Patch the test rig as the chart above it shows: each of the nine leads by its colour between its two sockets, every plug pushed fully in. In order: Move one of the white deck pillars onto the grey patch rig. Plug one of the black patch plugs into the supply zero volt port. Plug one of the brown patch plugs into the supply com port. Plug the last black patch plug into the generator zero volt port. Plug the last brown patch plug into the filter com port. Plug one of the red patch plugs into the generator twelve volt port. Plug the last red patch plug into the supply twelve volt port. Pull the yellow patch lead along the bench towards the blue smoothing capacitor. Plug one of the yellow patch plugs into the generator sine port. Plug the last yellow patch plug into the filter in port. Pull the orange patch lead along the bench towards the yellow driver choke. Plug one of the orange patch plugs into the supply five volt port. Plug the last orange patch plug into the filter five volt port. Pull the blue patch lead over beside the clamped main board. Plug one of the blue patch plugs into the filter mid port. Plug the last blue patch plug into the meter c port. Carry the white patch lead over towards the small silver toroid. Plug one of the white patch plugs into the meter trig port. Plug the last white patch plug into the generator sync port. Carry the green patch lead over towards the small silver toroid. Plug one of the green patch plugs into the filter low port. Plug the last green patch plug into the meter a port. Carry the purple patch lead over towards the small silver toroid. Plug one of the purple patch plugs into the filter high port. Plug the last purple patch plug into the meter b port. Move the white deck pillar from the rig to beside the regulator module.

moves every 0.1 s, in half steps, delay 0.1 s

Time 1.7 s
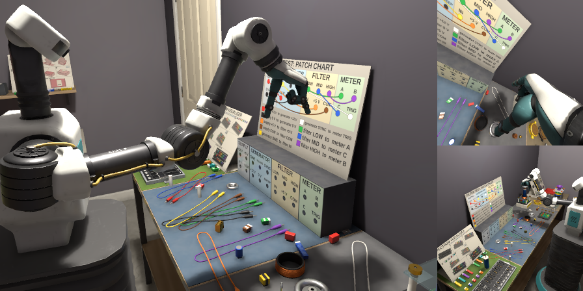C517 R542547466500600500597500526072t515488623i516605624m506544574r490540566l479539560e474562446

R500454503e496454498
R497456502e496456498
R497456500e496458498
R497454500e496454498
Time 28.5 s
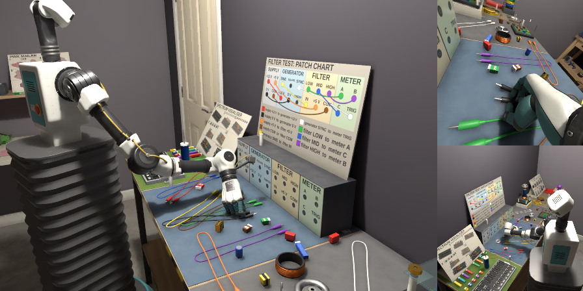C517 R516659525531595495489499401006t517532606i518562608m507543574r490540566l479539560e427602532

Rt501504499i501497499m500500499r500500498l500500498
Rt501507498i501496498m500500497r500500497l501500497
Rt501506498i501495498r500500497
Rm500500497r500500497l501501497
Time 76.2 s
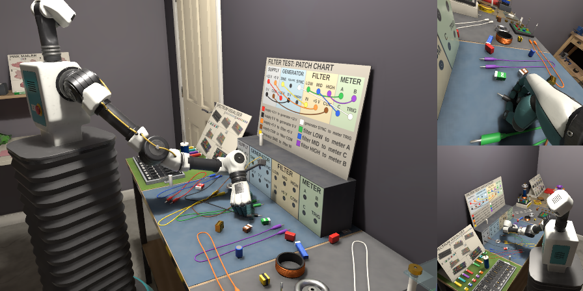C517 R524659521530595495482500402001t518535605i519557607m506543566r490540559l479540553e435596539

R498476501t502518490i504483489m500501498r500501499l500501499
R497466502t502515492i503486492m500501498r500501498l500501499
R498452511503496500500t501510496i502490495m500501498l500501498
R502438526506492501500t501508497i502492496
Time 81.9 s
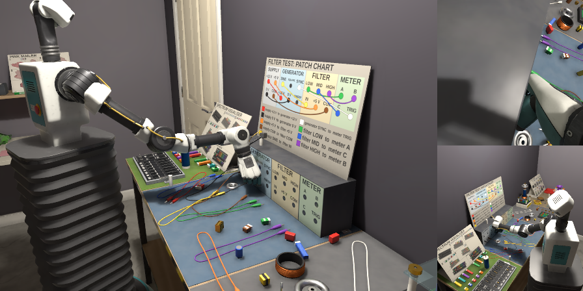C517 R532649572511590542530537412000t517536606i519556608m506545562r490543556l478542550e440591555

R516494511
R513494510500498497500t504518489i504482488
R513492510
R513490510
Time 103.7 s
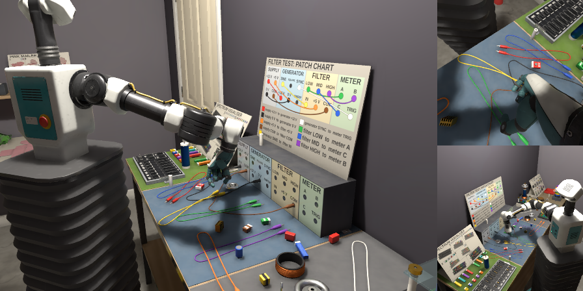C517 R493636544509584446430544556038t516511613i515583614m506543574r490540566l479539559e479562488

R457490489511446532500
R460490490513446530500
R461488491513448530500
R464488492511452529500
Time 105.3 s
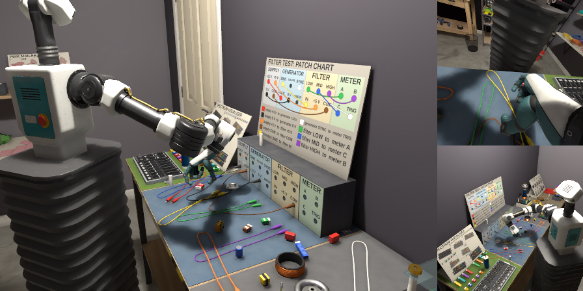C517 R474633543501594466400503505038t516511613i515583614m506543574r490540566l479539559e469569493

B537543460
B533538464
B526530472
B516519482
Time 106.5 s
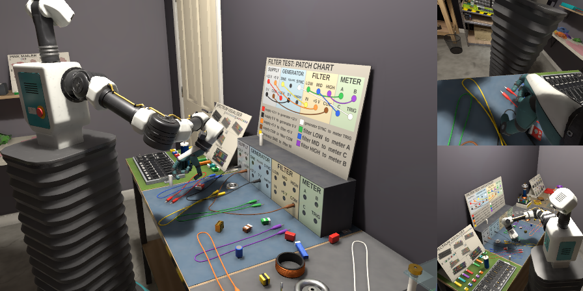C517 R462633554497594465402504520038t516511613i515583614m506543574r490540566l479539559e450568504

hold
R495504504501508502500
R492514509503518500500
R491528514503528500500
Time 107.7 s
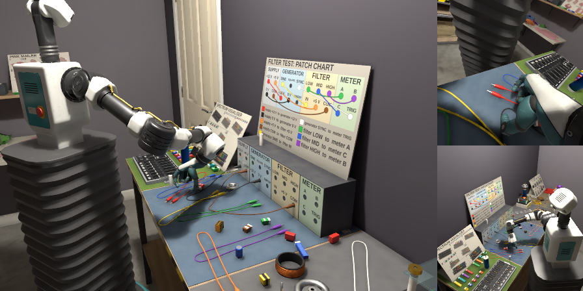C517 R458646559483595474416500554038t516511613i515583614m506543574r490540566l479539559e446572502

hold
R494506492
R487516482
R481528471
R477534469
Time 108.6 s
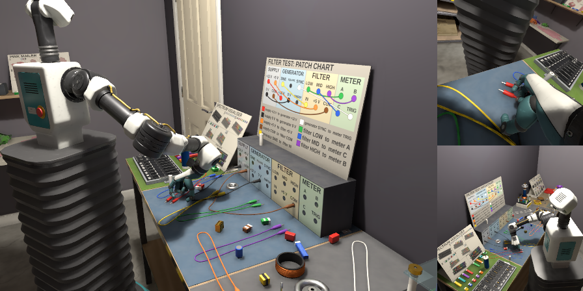C517 R454655553483595474416500554038t516511613i515583614m506543574r490540566l479539559e443573499

hold
hold
Rt498500501
hold
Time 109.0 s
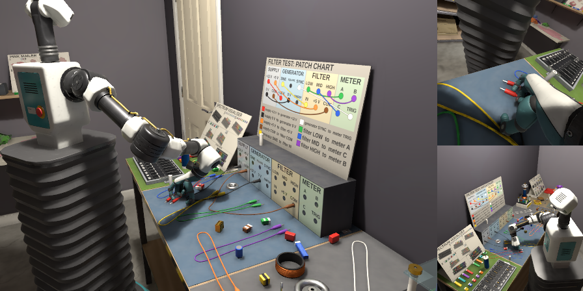C517 R454657552483595474416500554038t516511613i516583614m506543574r490540566l479539559e441576499

Ri499499500
hold
R498508501t500511494i501488494
R498512501t500512494
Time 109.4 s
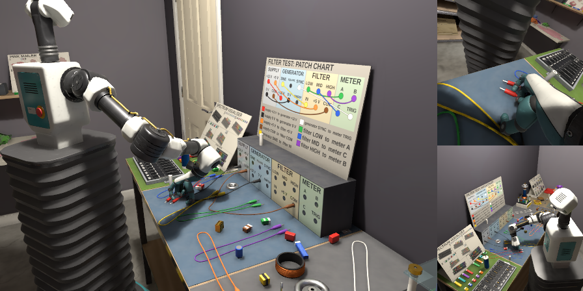C517 R454657552483595474416500554037t516511613i515582614m506543574r490540566l479539559e441576499

R497514502i501490495
R497510502t501506498i501493499
R497506502t501507500
Rt500507500i500495500
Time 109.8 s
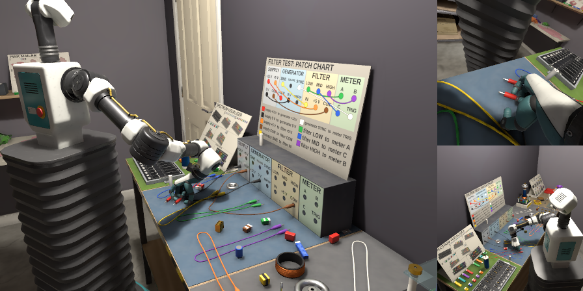C517 R454659552483595474416500554020t517522606i517570608m506543574r490540566l479539559e440578500

Rt499504499i501494498m500500499r500500499l500500499
Rt500511496i503486494m500500497r500500497l500500498
Rt501517493i504481490l501500497
Rt501517494i503485493m500500497r500500497
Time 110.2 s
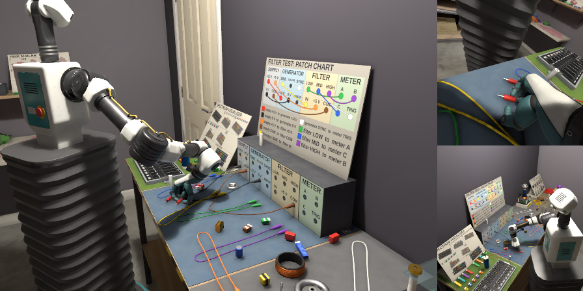C517 R454659552484595474416500554010t518528605i518561605m506543573r490540565l479539559e440579500

Rt500511497i501491497m500500497r500500497l501501497
Rt499506499i501494499m500500497
Rt499501500i500497500m500500497r500500497l500500498
Rt499495502i500502502m500500497r500500497l500500498
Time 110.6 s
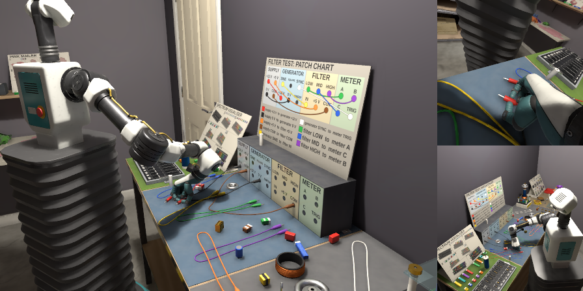C517 R454660552484595474416500554001t519534604i519556605m507543569r490540561l479540555e440579500

Rt498493502i499504502m500500497l500500498
Ri499503502m500501500r500502500l500501500
R500502500t499499501i500500501m500500502r500501502l500501501
R500504500t500504500i501496499m500501501r499502500
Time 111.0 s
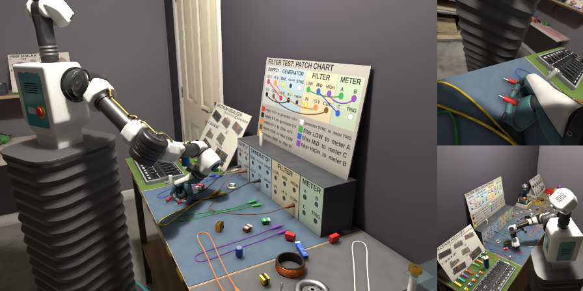C517 R454660553483595474416500554005t518531604i519558606m507544566r490540559l479540553e440579500

Rm500501498r499501498l500501499
Rt500504500m500500497l500501498
Rt499503500i500496499m500500497r500501498
Rr500501498l500501498
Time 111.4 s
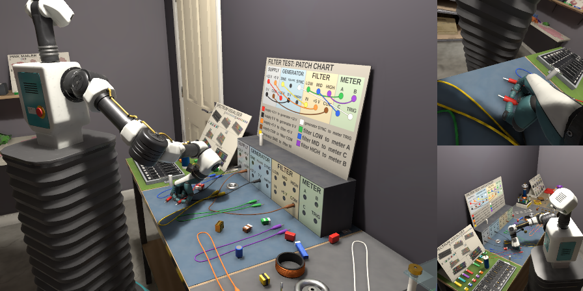C517 R454660552484595474416500554002t519534604i519557606m507545565r490542558l478541553e440579500

hold
hold
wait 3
R498496501t500507497i502490496r500500501l501499501
R500488500t501513493i503485492
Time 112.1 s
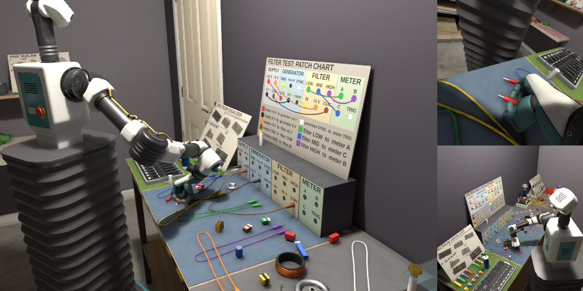C517 R454660552484595474416500554001t518535604i519557606m507544564r490543556l478542551e440579500

R500478500t501515492i503483490
R498468501t501514493i502485492m500501499r500501499l500501499
R499452506495504504500t501509496i502489495m500501498r500501498
R499438508488512511500t500507497i501491496
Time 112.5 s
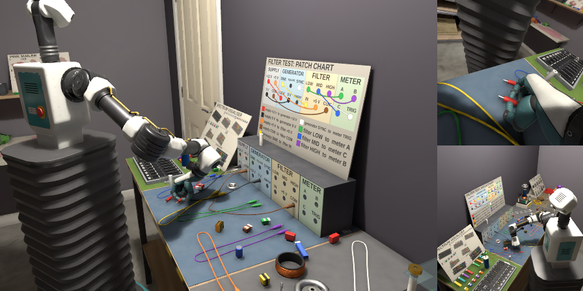C517 R454656552483595474416500554000t518535605i519556607m507545563r490543557l478541552e442574499

R500424513478522521500i501491495
R502418513470532530500t501509495i502490494
R508418511466536535500t501511494i502488493m500500501
R514424509465536533500t502513492i503486491
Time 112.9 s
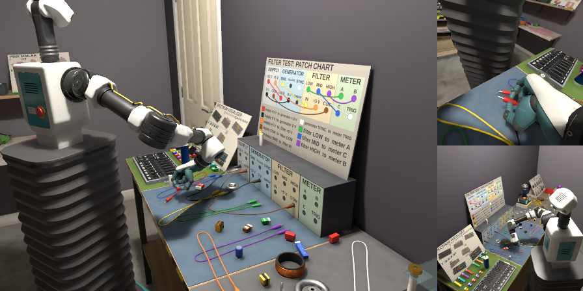C517 R454643554468588465424498565001t518535606i519555608m507545562r490543556l478542551e448566500

R525436514471530521500t502515491i503485490
R535448521479524508500t502517490i502483488
R547452530480532500500t502516491i503484489
R553454535473542497500t501511494i502488493m500500499
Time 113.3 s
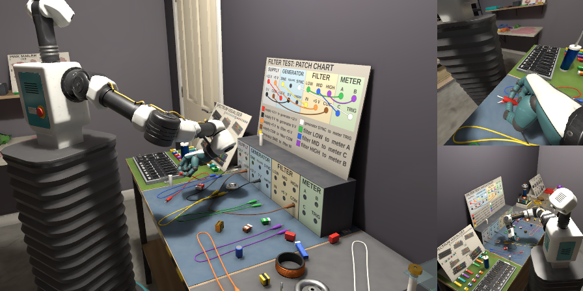C517 R458629556447574459440502580001t518535606i519555608m507545563r490543556l478542551e451565504

R555460534468550497500t501508496i502491495
R549468533468552497500t501509495i502490494
R548474532468554497500t501508496i500491495
R545478531470554497500
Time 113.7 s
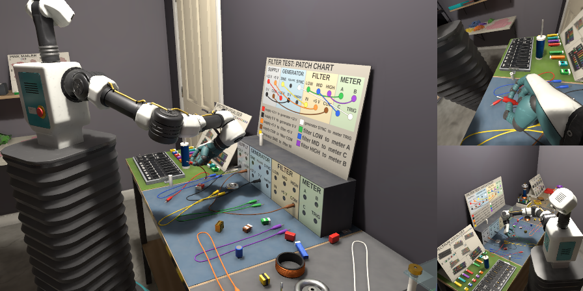C517 R469622563436567463467520593001t518534606i520555608m507545562r490543556l478542551e453564507

R544484529470554497500m500500501
R543488528470554497500t502510494i503489493
R543494528473554497500t501508495i502491494
R543502528474556495500t501508496
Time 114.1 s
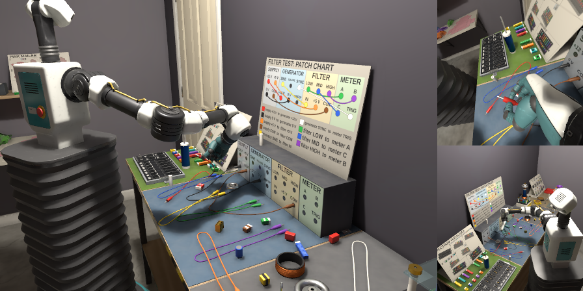C517 R478618569425562476503540592001t518534606i519555608m507545562r490543556l478542551e454563508

R545510527475556493500t501509495i502490494
R545514524476554491500t501511494i502488493
R544520522477554489500t502513493i503487492
R544524522476554488500t502515492i503485490
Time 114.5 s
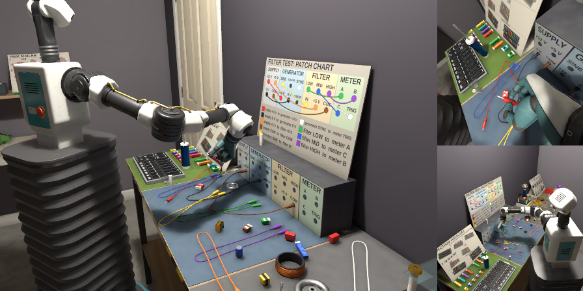C517 R487621575422562494537554576001t518534606i519555608m507545563r490543556l478542551e454563509

R543530521476556485500t502517490i502483488
R541534522480556483500t503518489i504482487
R539538519481556481500
R536538515481554481500t502518489
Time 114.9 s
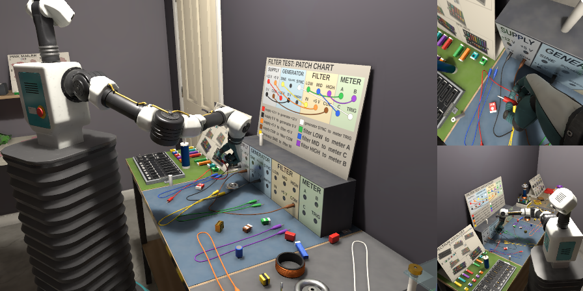C517 R497627580429570512566559547001t518535606i519555608m507545563r490543556l478542551e453567509

R533536511481556481500
R529534509483558480500
R524530505484556482500
R520528503484556485500
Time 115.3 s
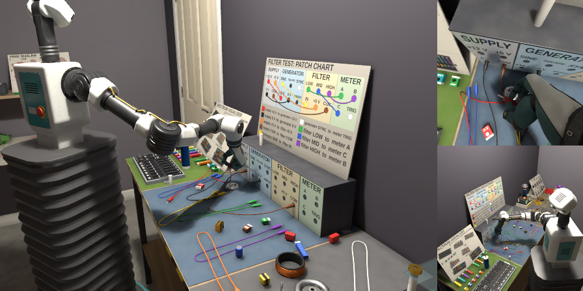C517 R505635583446580528584553510000t519535606i519555608m507545563r490543556l478542551e449576511

R518524501485558486500
R516520498486558485500
R514516495488560484500
R512512493488558484500
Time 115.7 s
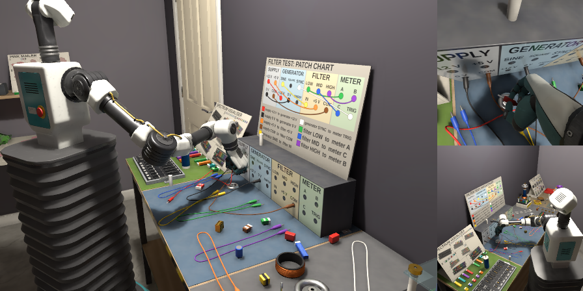C517 R510641583468587536586543472000t519535606i519555608m507545563r490543556l478542551e444587516

R511510492489558486500
R510508493491558484500
R507508492490560483500
R506508495490558483500
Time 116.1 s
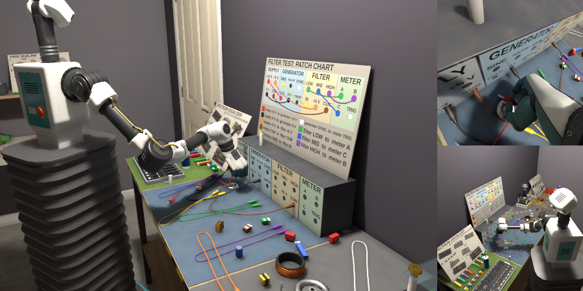C517 R514643582492592538571532437000t519535606i519555608m507545563r490543556l478542551e439596524

R507510500493554483500
R509512506493546483500
R516518511493534488500
R519520516495520494500t501514492i503485490
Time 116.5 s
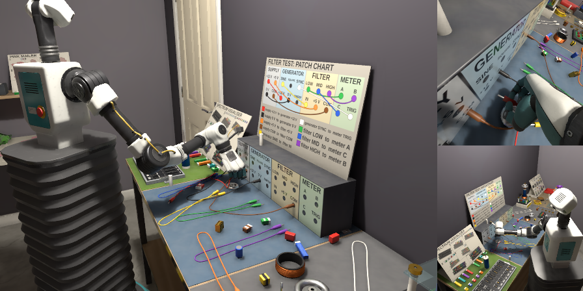C517 R517646581516594531546521414000t519535606i519555608m507545563r490543556l478542551e434603537

R514512512498508497500t501511494i503487492m500500499
Rt500509495i502489493
R499498498t500507496i502491494
hold
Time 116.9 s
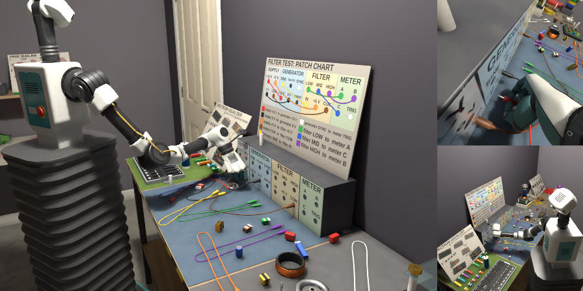C517 R520649583522594528538518409001t519535606i519555608m507545562r490543556l478542551e433604545

Rm500500501
hold
hold
R497496500
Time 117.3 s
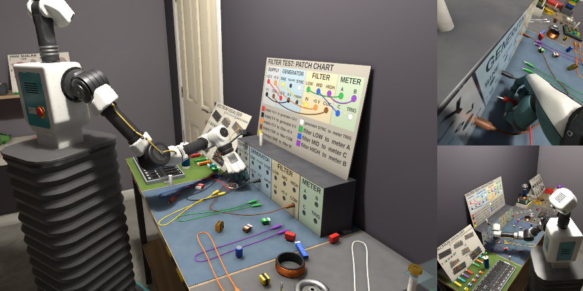C517 R520649583522594528539518409001t518534606i521555608m507545563r490543556l478542551e433604545

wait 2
R499496498
R503498498
R508498497
R512498499
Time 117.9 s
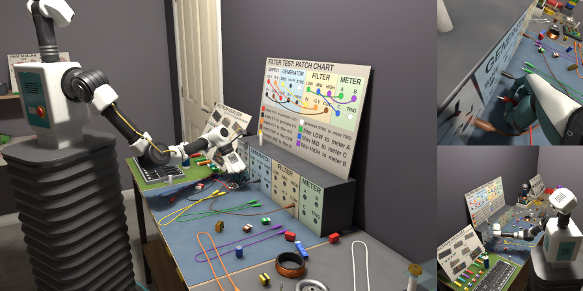C517 R520649582522594528539518409001t518534606i521555608m507545563r490543556l478542551e433604545

R511498502
R510498503
R505496504
R505494504
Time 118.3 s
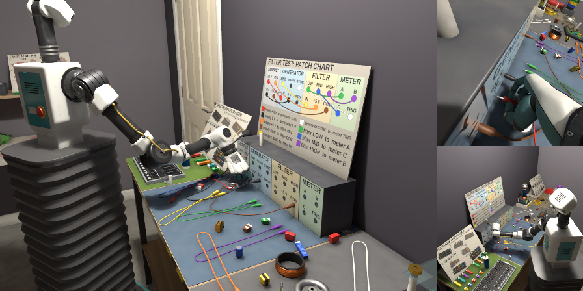C517 R523650582522594528539518409001t518534606i521555608m507545563r490543556l478542551e435603547

R505496504t502508496
R504496502500502500500
R502496503498506504500
R501494504498510507500
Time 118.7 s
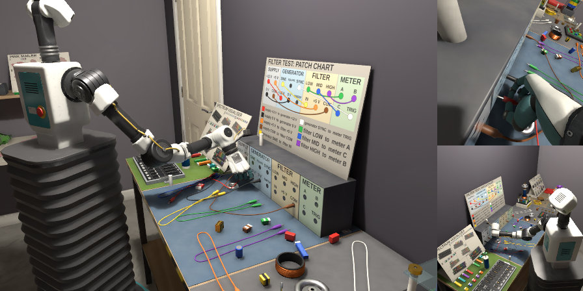C517 R524649583522594527538518409001t518534606i521555608m507545563r490543556l478542551e436602548

R500492507496512508500
R499492506494512509500
R499492506494510509500t502509495i500490493
R501494504496510508500t502511494i500488492
